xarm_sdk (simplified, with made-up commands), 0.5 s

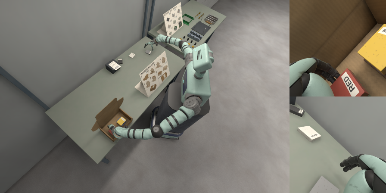R 438 -650 840, 6 21 -97, 96 -29 0, 81, tips 13 -18 99, 17 97 100, 3 96 102. L 623 396 815, 0 1 -100, -86 50 0, 52, tips 13 -3 104, 18 -68 106, 3 -69 105. Base. Camera 437 707 2045, -3 -49 -87, -98 -14 11
right.set_servo_cartesian([438.1, -649.7, 840.2, -179.9, -12.9, 72.9])
right.set_gripper_position(850)
right.move_thumb(12.8, -17.7, 99.5)
right.move_index(17.3, 96.6, 100.4)
right.move_middle(3.4, 95.7, 102.1)
left.set_servo_cartesian([622.7, 395.6, 814.7, 179.9, 0.3, -120.2])
left.set_gripper_position(551)
left.move_thumb(12.5, -3.5, 104.4)
left.move_index(17.9, -68.2, 105.6)
left.move_middle(3.2, -68.5, 105.5)
base.move(0.0, 0.0, 0.0)

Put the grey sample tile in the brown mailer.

right.set_servo_cartesian([436.5, -649.2, 798.9, -180.0, -12.8, 72.8])
right.set_gripper_position(764)
right.move_thumb(12.7, -6.3, 104.4)
right.move_index(17.5, 77.7, 105.4)
right.move_middle(3.4, 77.4, 105.5)
left.set_servo_cartesian([621.3, 397.8, 885.2, 180.2, 0.0, -121.0])
left.set_gripper_position(787)
left.move_thumb(12.5, 7.4, 103.9)
left.move_index(17.9, -83.7, 105.6)
left.move_middle(3.1, -83.9, 105.5)
base.move(0.0, -0.2, 0.0)
